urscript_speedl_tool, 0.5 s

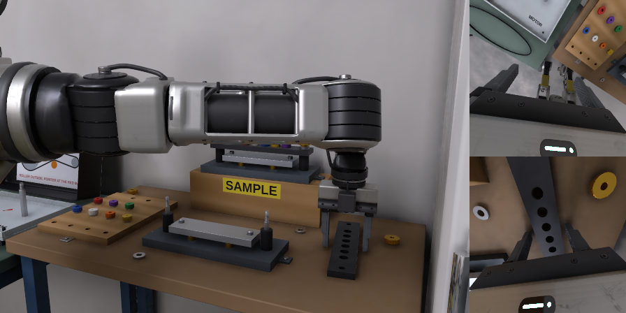R 222 348 804, 0 100 0, 95 0 -31, 66. L -519 103 888, 0 100 0, 100 0 -9, 110. Base. Camera 347, 0 21 98, 100 0 0

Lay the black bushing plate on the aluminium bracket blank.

speedl(in_tool([0.000, 0.000, 0.004, -0.01, 0.01, 0.00]), a=5) # right
rq_move(194) # right
speedl(in_tool([0.000, 0.000, 0.000, 0.00, 0.00, 0.00]), a=5) # left
rq_move(0) # left
set_base([0.000, 0.000, 0.000])
